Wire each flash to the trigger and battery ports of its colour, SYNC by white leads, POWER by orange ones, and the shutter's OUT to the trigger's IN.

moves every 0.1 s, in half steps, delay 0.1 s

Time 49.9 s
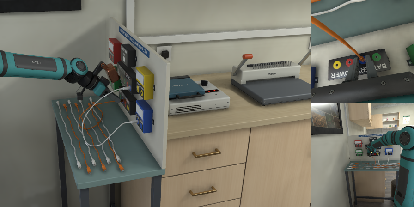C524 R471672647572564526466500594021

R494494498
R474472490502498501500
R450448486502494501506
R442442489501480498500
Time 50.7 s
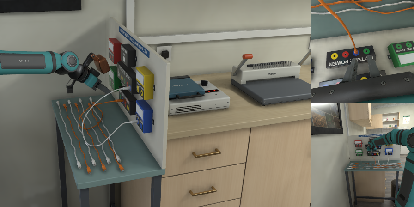C524 R458661648563564543444500583027

R470496540500456500500
R471502549500456500500
R473508554500456500500
R471512557501456501500
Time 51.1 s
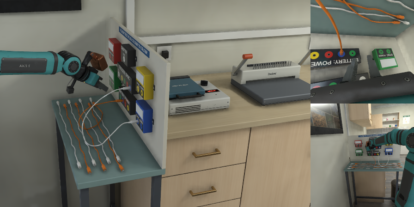C524 R453662656549565559423501563027

R471516560503456500500
R473522563503456500500
R476528564500456500500
R477532566500454500500
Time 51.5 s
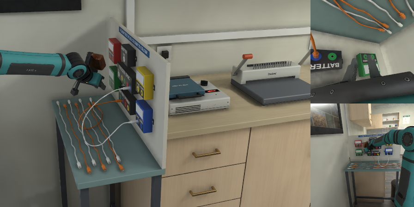C524 R449666668530564570408500539027

R477534564500454500500
R479536562501456502500
R480538557501456502500
R484540554500456500500
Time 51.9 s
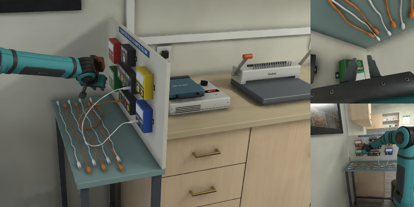C524 R445673680509564576401500512027

R486544550500456500500
R486554553500462500500
R489562552502468502500
R493544535
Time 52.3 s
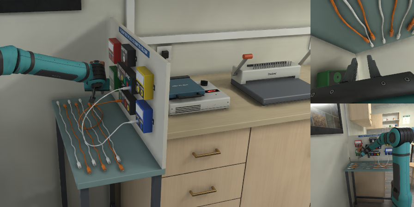C524 R443683690490564576401500486027

R496520514500492500500
hold
R498496498
hold
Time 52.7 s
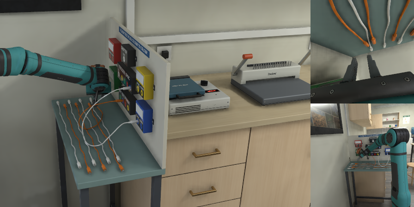C524 R442686692487564575401500483027

hold
hold
R486518510500502500500
R474536522500504500500
R469548529500506500500
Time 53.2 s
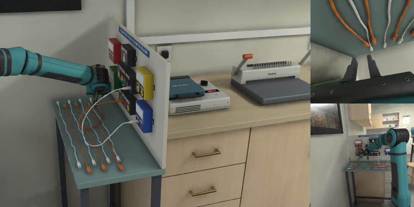C524 R441688693487564575401500484027

R474544524500506500500
R488536514
R499526506
R504514501
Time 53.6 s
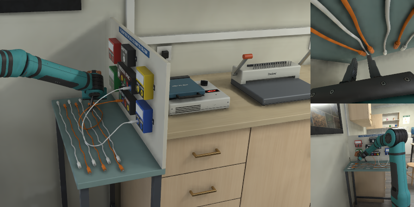C524 R437696698490565576401500487027

hold
hold
R498498498500500500473
hold
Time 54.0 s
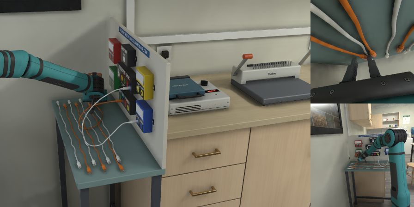C524 R438698698490564576401500487025

hold
hold
hold
hold
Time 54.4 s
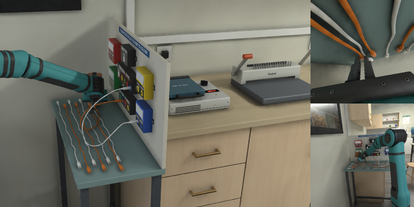C524 R438698698490564576401500487011

hold
R500470486
R502444470
R504422440500504500500
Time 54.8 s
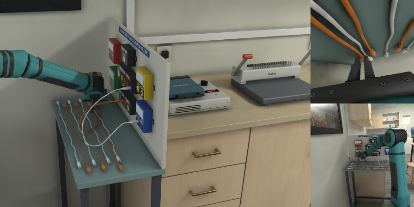C524 R438693696490564576401500487011

R507426418500508500500
R502430404500518500500
R499436399500526500500
R494438399500532500500
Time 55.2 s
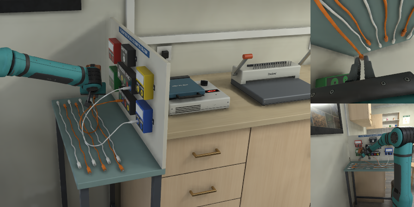C524 R439680679497564577400499497011

R496440398498534498500
R494442396498536498500
R494442394498536498500
R494444394500536500500
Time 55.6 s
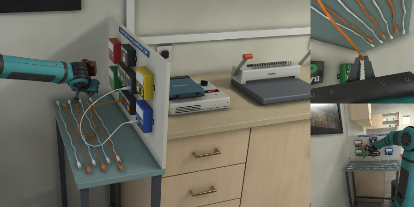C524 R438669659515564575402500519011

R495448393498536500500
R496452389498536500500
R498452389498536501500
R499456387497538499500
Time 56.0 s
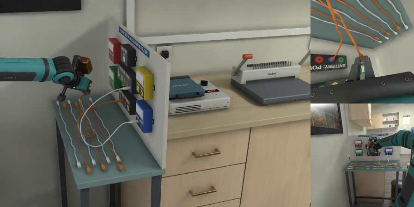C524 R437660639531565570409499541011

R501462385497538499500
R506468384497538499500
R515472383498538501500
R526480384498540501500
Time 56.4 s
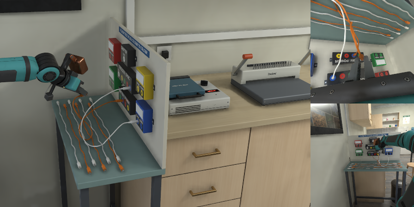C524 R439654617547565560422499562011

R536490387497540500500
R549502391497540500500
R562512399497536500500
R578522412499532502500
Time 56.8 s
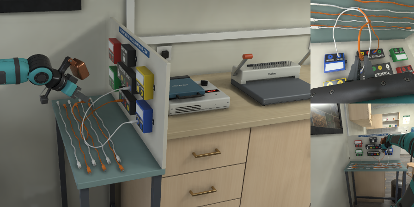C524 R447653597560566546439499580011

R590530425497530500500
R600538440497526501500
R602542450497522501500
R605548460498518499500
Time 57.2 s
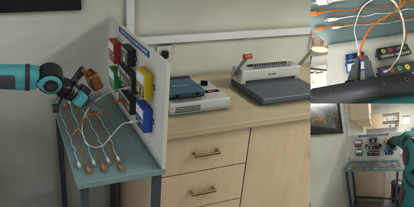C524 R462659586566566536452499588011

R604552473500514500500
R594550494500510500500
R581544511
R549526513
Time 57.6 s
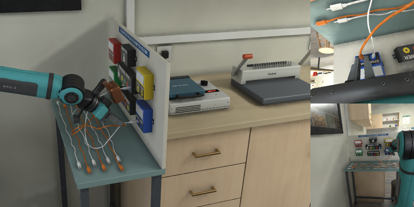C524 R482669583568567530460500592011

R521510507
hold
hold
hold
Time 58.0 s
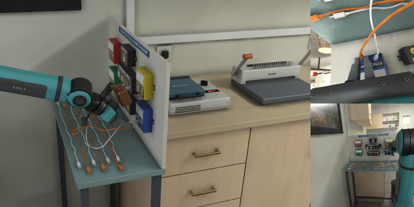C524 R485671584568567530460500592011

hold
R517498505502500496500
R535496511502500494500
R536498511
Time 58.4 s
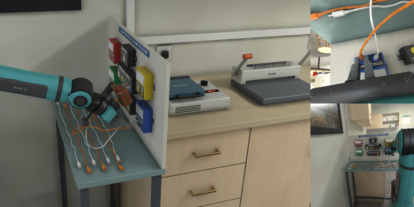C524 R488671585569565530460500592011

R524498506
R514496504501502498500
R512496503
R517496507
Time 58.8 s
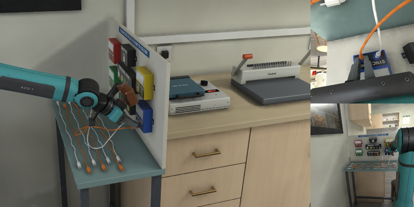C524 R492671586570565530461500592011

R522496509
R520496509
R513498505
R502498501
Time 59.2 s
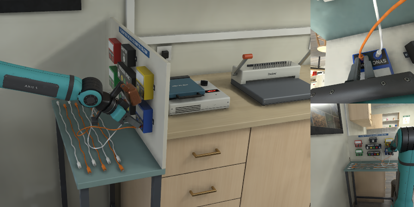C524 R494671587569566529461500592011

R494498500
R492498499
hold
R492496499500498500500
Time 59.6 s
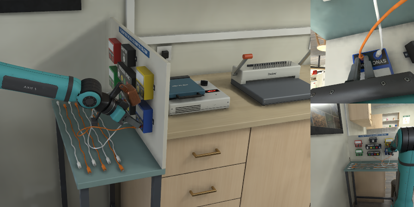C524 R494671587571564530462500592011

hold
hold
R496496500500500500510
hold
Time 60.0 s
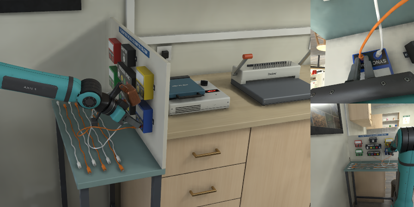C524 R494671587571564530461500592019

hold
R494494498
R474474489
R452450480500504500512
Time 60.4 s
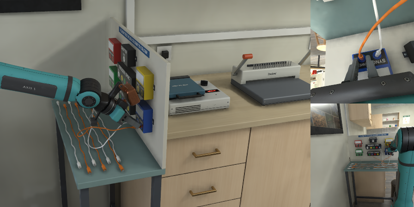C524 R493670586571564530461500592021

R439442470500518500500
R441454465500530500500
R448472463499538502500
R453482464500542500500
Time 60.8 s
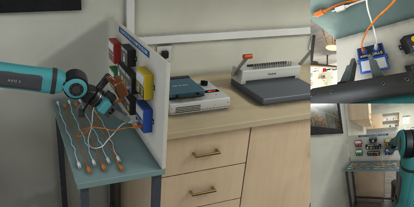C524 R482661580574564518476500597033

R456492462500544500500
R458500460500544500500
R460508460500544500500
R461512461500544500500
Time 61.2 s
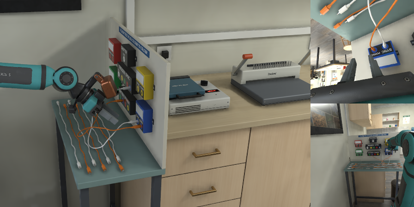C524 R474661573576565497504500600033

R462520462500544500500
R468526463500544500500
R474532468500542500500
R481536474498542501500
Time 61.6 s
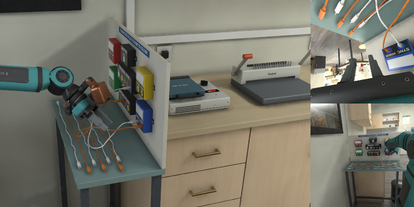C524 R468666566573564476532499595033

R489542480498544501500
R499546487500544500500
R512548496500544500500
R524552502500542500500
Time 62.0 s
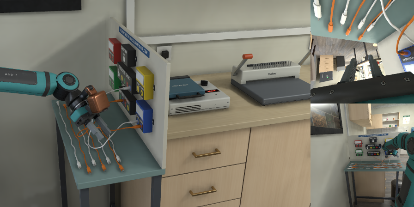C524 R467674564563564456557499582033

R536562502498536501500
R542568497500528503500
R529548496500518500500
R513520496500508500500
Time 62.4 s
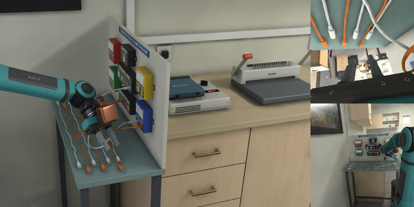C524 R474686564553564445572500569033

hold
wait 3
R497498500
hold
R497498500
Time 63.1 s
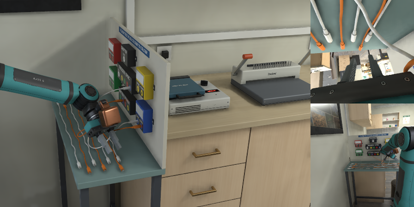C524 R474686564552564444573500569033

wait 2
R515516484500488500503
R529536470500478500500
R537548460501474499500
R532546467501476499500
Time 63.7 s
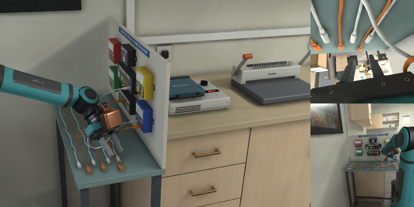C524 R478691561557564449567501575036

R520542477
R507534489500492500500
R500520497
hold
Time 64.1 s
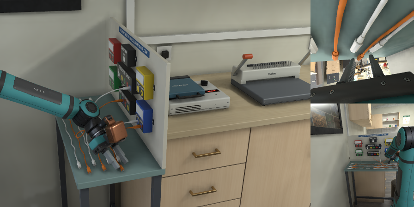C524 R482699557561565455559500580035

R497500500500500500464
hold
hold
hold
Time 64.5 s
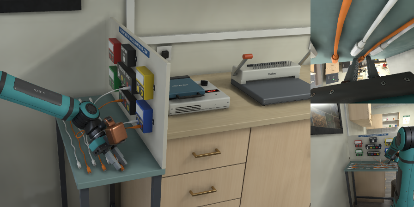C524 R482699557562564455559500581011

R499498498
R492476503
R483452510
R462434526
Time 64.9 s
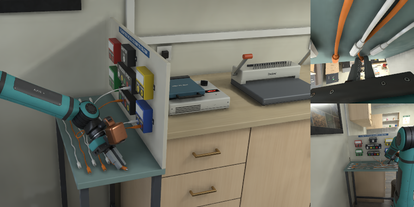C524 R481697558561564454559500581011

R449434535
R459456528
R479480513
hold
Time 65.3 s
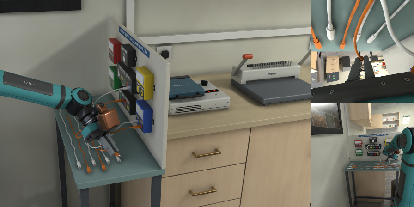C524 R474687563562564455559500581011

hold
hold
R469466515500490500500
R442434533500480500500
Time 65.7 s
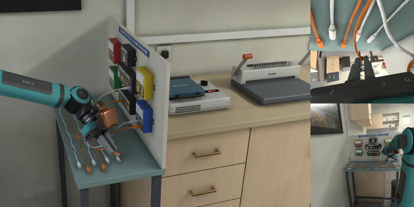C524 R473686563561565455559500581011

R420412547502472499500
R420414552502470499500
R424422561500468500500
R425428568500466500500
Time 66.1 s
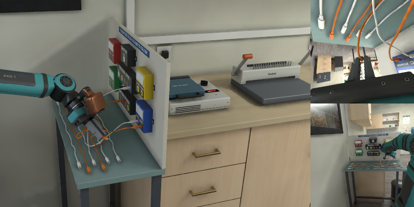C524 R459671572569564466544500590011

R430434578500464500500
R433440587503464501500
R439448596503464501500
R445458604502462501500
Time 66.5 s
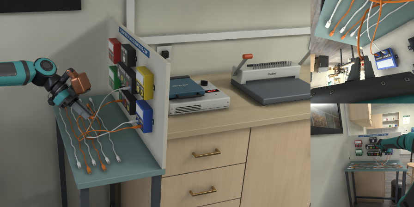C524 R448660585574564480526500597011

R454468612500462500500
R462476619500462500500
R474488624500464500500
R485498626502464500500
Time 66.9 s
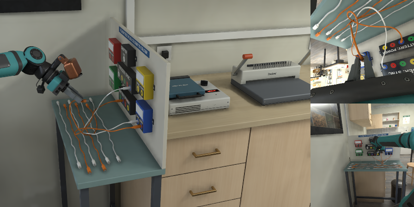C524 R438653608577564500499501600011

R501512626502468500500
R517526622502470500500
R534538616500474502500
R547546607500478500500
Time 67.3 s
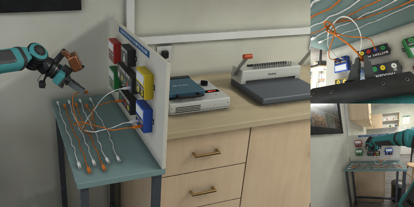C524 R439656631575564516479500598011

R558554594502484500500
R565560580502488501500
R574556561
R575548542501496498500
